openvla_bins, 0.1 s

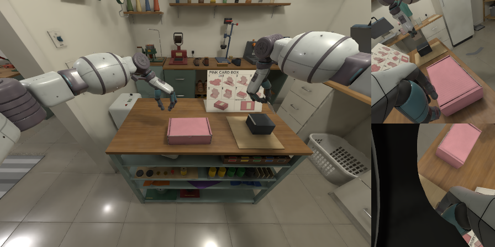R 426 -131 661, 71 55 45, -71 54 45, 0, tips 22 49 153, 29 65 153, 5 64 154. L -112 -93 711, -1 82 58, -100 1 -2, 18, tips 22 -39 153, 30 -77 155, 6 -77 154. Base. Head 0 40. Camera 1364, 0 -77 -64

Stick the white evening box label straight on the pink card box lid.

114 131 127 128 118 118 0 128 128 128 128 128 128 128 128 128 128 128 128 128 128 128 40 128 128 128 128 128 128 128 128 128 128 128 128 128 128
